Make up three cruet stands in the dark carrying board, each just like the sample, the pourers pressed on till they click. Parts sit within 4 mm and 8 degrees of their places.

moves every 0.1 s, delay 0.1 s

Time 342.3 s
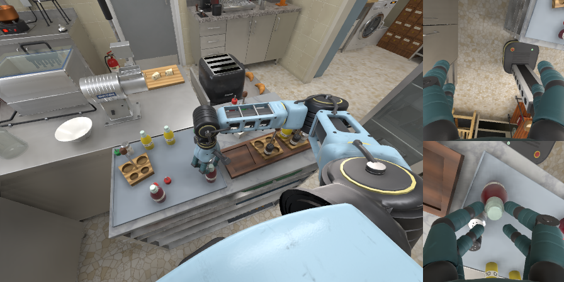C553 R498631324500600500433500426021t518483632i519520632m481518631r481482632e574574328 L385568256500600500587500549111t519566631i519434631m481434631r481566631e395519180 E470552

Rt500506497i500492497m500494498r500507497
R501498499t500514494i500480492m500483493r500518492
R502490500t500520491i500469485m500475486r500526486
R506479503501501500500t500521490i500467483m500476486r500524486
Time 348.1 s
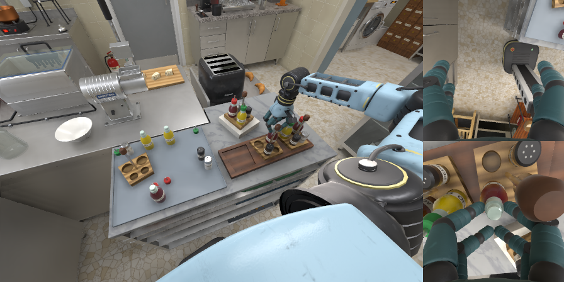C553 R570628369500600500401500483024t518481631i519521631m481509628r481492627e606555305 L384567256500600500587500549111t519566631i519434631m481434631r481566631e395519180 E470552

R497473497t500472499i500524500m500531504r500467504
R491455494t500479500i500518500m500528503r500471503
R481443488500497500500t500490500r500481501
R465442478500492500500
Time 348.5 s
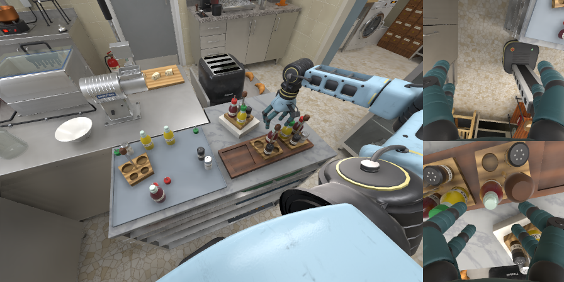C553 R568619368500600500402500483070t518456631i519542632m481538632r481462632e607554303 L384567256500600500587500549111t519566631i519434631m481434631r481566631e395519180 E470552

R450450469500487500500
R438462463500483500500m500502500r500498500
R432473459499481500500
R428483458499481501500e480511528
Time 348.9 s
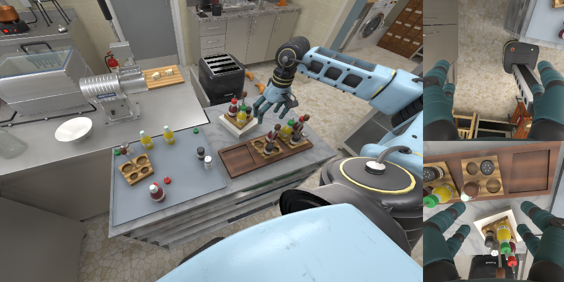C553 R553603360501600501405501469072t518456631i519544631m481543632r481457631e607553304 L384567256500600500587500549111t519566631i519434631m481434631r481566631e395519180 E470552

R427491456499481501500e473512533
R427498456499480501500e467513535
R428506456499480500500e461515537
R430518457499480500500
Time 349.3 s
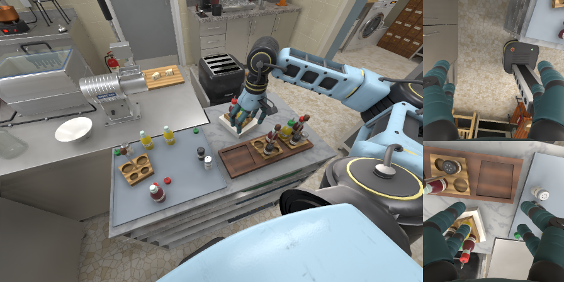C553 R529600346501600501414501449072t518456631i519544631m481543632r481457631e599557314 L384568256500600500587500549111t519566631i519434631m481434631r481566631e395519180 E470552

R434531460500480501500
R443548465500481501500
R454559472500483501500
R469564480499489501500
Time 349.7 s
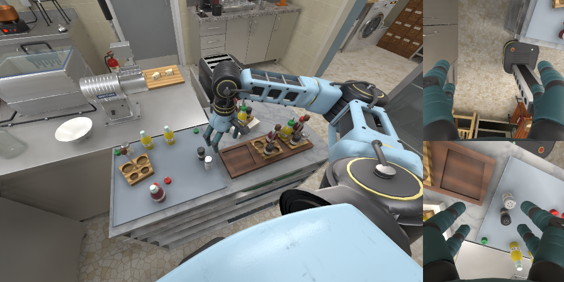C553 R509611334501600501427501432072t518456631i519544631m481543632r481456631e585563325 L385568256500600500587500549111t519566631i519434631m481434631r481566631e395519180 E470552

R481560487
R491548492
R497534496500499501500
R500519497
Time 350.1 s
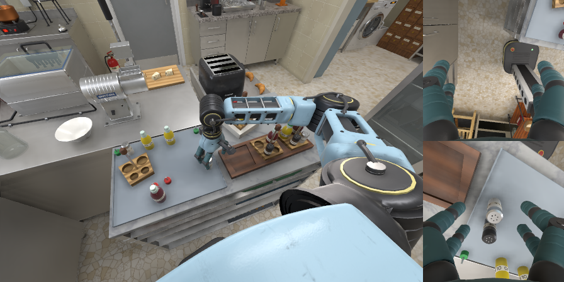C553 R502629331501600500432500427072t518456631i519544631m481543632r481456631e578572327 L385568256500600500587500549111t519566631i519434631m481434631r481566631e395519180 E470552

hold
hold
hold
hold
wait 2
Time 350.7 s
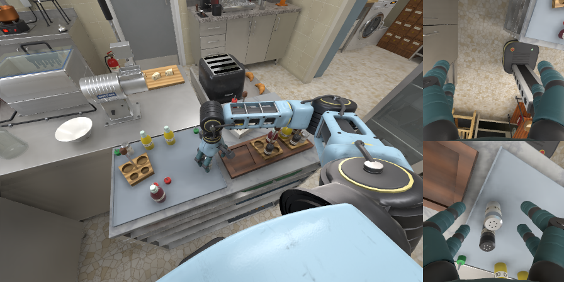C553 R502632330500600500432500427072t518456631i519544631m481543632r481456631e578574326 L385568256500600500587500549111t519566631i519434631m481434631r481566631e395519180 E470552

R501500500
R502500500
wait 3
R500508500t500502500i500499500m500499500r500502500
R500516500t500512500i500489500m500490500r500511500
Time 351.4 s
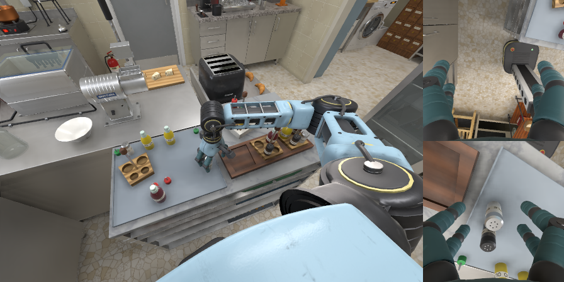C553 R502632330500600500432500427072t518456631i519544631m481543632r481456631e578574326 L385568256500600500587500549111t519566631i519434631m481434631r481566631e395519180 E470552

R500519500
R500516499t500512500i500489500m500490500r500511500
R501509499t500512500i500488500m500488500r500512500
Rt500512500i500488500m500488500r500512500
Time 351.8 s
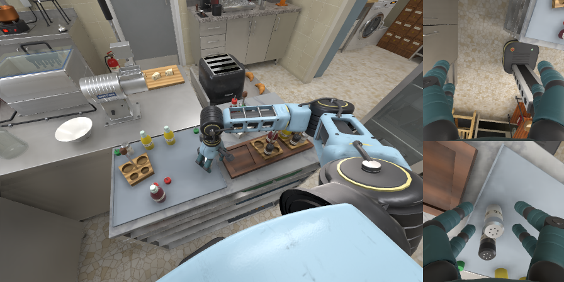C553 R502638330500600500432500427051t518467631i519534632m481535632r481466631e578575326 L385568256500600500587500549111t519566631i519434631m481434631r481566631e395519180 E470552

Rt500512500i500487500m500487500r500513500
Rt500502500i500496499m500496499r500504499
Rt500506498i500491497m500490497r500509497
R501498500t500508497i500488495m500486495r500513495
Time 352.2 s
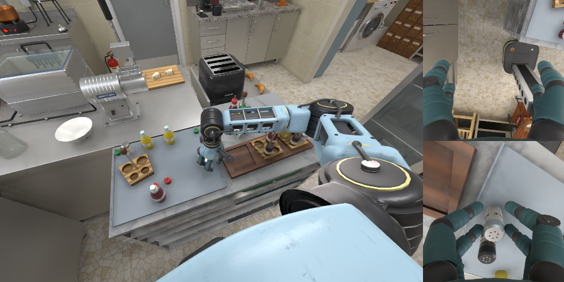C553 R502639330500600500432500427027t518479631i519522631m481524632r481477631e578576325 L385568256500600500587500549111t519566631i519434631m481434631r481566631e395519180 E470552

R504490500t500509497i500487496m500485495r500514495
R510479502500499501500r500513496
R525465506500497501500i500496499r500513496
R541455510500495500500
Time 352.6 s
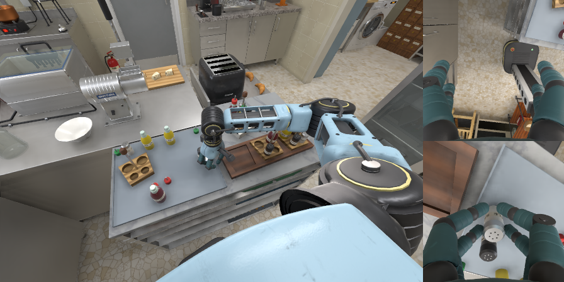C553 R503635331500600500432500426006t518488628i519510627m481522631r481479630e581573325 L385568256500600500587500549111t519566631i519434631m481434631r481566631e395519180 E470552

R557451513500494500500
R567451515500493500500
R572452517500493500500
R573453517500493499500
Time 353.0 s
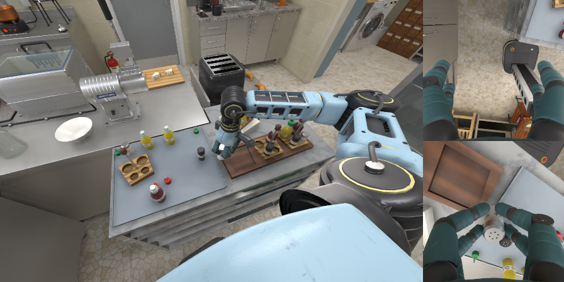C553 R518622335499600500437500423005t518488628i519510627m481522631r481479630e593564318 L385568256500600500587500549111t519566631i519434631m481434631r481566631e395519180 E470552

R573453517500493499500
R573453517500493499500
R573453518500492499500e528479452
R573453518500492499500e521484456
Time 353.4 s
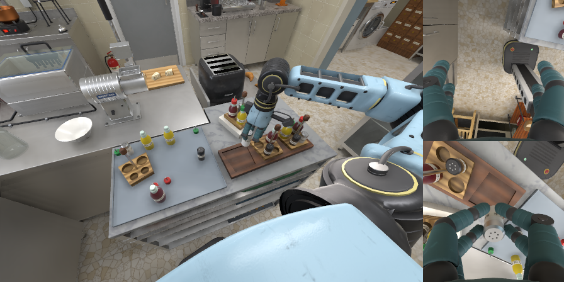C553 R544605341499600500444500417005t518488628i519510627m481522631r481479630e610550298 L384568256500600500587500549111t519566631i519434631m481434631r481566631e395519180 E470552

R573455517500492499500e515490463
R571459516500493500500
R563473514500495500500
R551491512500496499500
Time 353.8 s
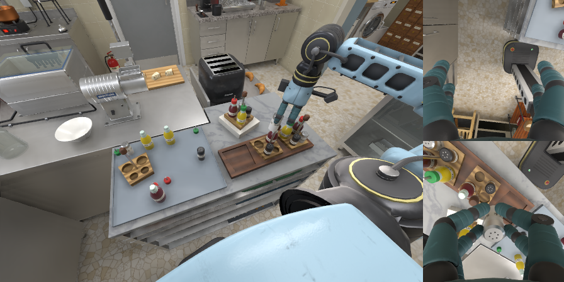C553 R564592346499600500450500413005t518488628i519510627m481522631r481479630e614547289 L384567256500600500587500549111t519566631i519434631m481434631r481566631e395519180 E470552

R533521507
R518548504
R507570501
R502579499e500502502
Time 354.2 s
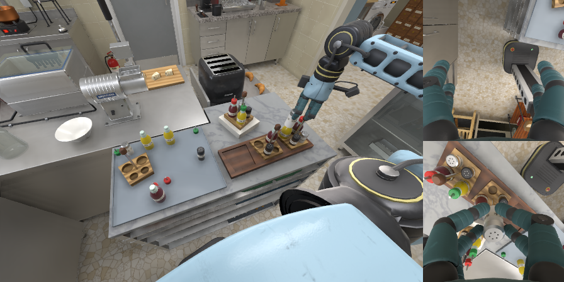C553 R578598350500600500454500411005t518488628i519510627m481522631r481479630e615545283 L384568256500600500587500549111t519566631i519434631m481434631r481566631e395519180 E470552

R501578498e498506509
R500571498
R500555498
R500539498
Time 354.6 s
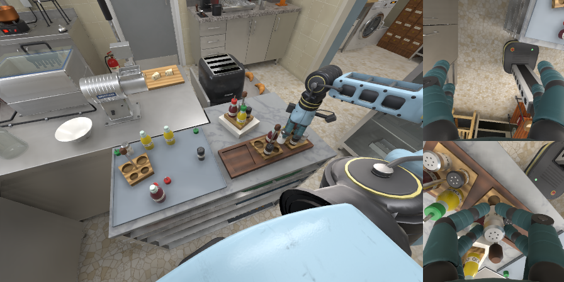C553 R578620350500600499454500411005t518488628i519510627m481522631r481479630e615547286 L384568256500600500587500549111t519566631i519434631m481434631r481566631e395519180 E470552

R500521498
hold
hold
R500500499
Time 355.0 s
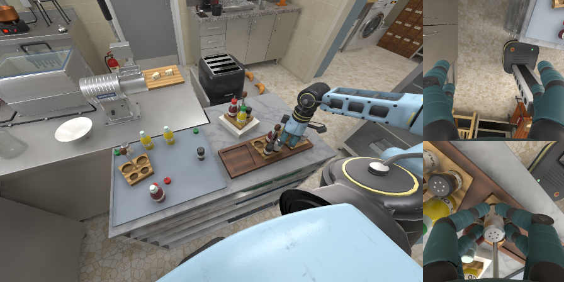C553 R578630350500600500454500411005t518488628i519510627m481522631r481479630e614548288 L384568256500600500587500549111t519566631i519434631m481434631r481566631e395519180 E470552

hold
hold
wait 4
R499500498
R499501498
